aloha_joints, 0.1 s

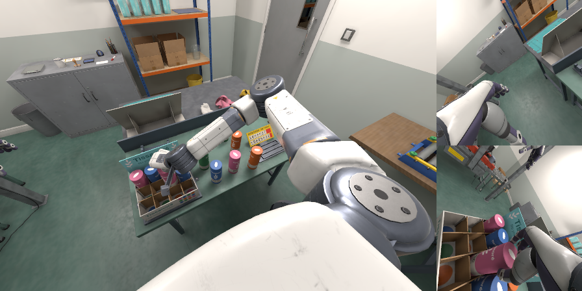R joints 85 31 -114 116 21 -56 68, 513 -24 201, 29 -10 -95, 72 68 15, 35, tips 15 12 125, 15 81 125, 6 45 63, -10 43 56, -22 42 51. L joints 84 51 -78 68 -107 61 -162, 712 396 349, 0 0 -100, -100 0 0, 96, tips 15 12 123, 21 -106 124, 4 -106 125, -13 -107 122, -28 -104 102. Torso joints 830. Base. Camera 115 -41 738, 55 -35 -76, -53 -85 0
[1.474, 0.898, -1.355, 1.187, -1.870, 1.058, -2.825, 1.00, 0.015, 0.012, 0.123, 0.021, -0.106, 0.124, 0.004, -0.106, 0.125, -0.013, -0.107, 0.122, -0.028, -0.104, 0.102, 1.491, 0.534, -1.991, 2.031, 0.366, -0.978, 1.191, 0.37, 0.015, 0.012, 0.125, 0.015, 0.081, 0.125, 0.006, 0.045, 0.063, -0.010, 0.043, 0.056, -0.022, 0.042, 0.051, 0.830, 0.000, 0.000, 0.000]

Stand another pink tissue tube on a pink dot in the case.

[1.477, 0.898, -1.355, 1.188, -1.869, 1.062, -2.824, 1.00, 0.015, 0.012, 0.123, 0.021, -0.106, 0.124, 0.004, -0.106, 0.125, -0.013, -0.107, 0.122, -0.028, -0.104, 0.102, 1.417, 0.519, -2.009, 1.978, 0.279, -0.958, 1.221, 0.21, 0.016, 0.024, 0.124, 0.016, 0.070, 0.125, 0.006, 0.045, 0.063, -0.010, 0.043, 0.056, -0.022, 0.042, 0.050, 0.829, 0.000, 0.000, 0.000]
